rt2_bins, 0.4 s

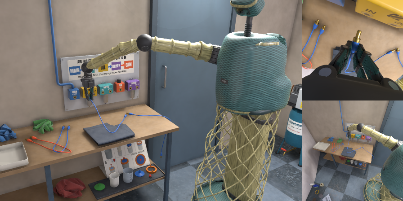R 840 -725 1013, -1 4 -100, -100 0 1, 16. Base. Camera 1497 1191 1774, -50 -79 -36, -85 52 3

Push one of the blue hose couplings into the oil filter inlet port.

0 128 128 128 128 128 128 254 128 128 128
